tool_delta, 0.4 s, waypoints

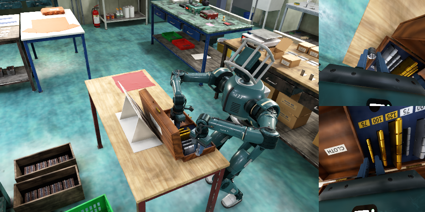R 133 990 1149, 0 100 0, 41 0 -91, 18. L 235 955 916, -1 100 0, -69 -1 72, 24. Base. Camera 1066, 1 58 81, 100 -2 0

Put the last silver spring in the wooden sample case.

R498444460495493559532 L412536471501500521476 B500500500
